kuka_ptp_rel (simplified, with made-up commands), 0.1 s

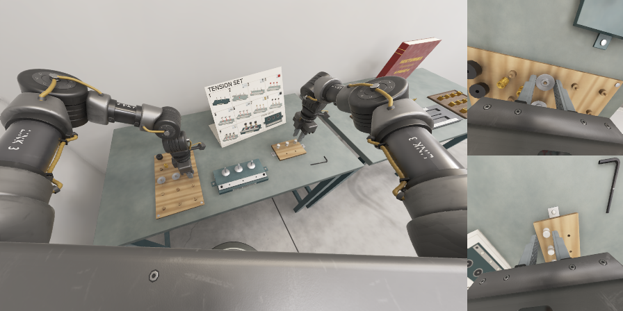R joints 89 14 -128 40 -62 27 14, 677 -307 57, 0 0 -100, -94 -33 0, 29. L joints 91 27 -122 106 -59 -8 96, 472 213 27, 0 0 -100, -94 -33 0, 36. Torso joints 809. Base. Camera 123 2 645, 59 2 -81, 3 -100 0

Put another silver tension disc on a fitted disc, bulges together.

L: PTP_REL {A1 0.19, A2 -0.08, A3 0.13, A4 0.13, A5 -0.18, A6 0.16, A7 0.22}
L: GRIP(0.0)
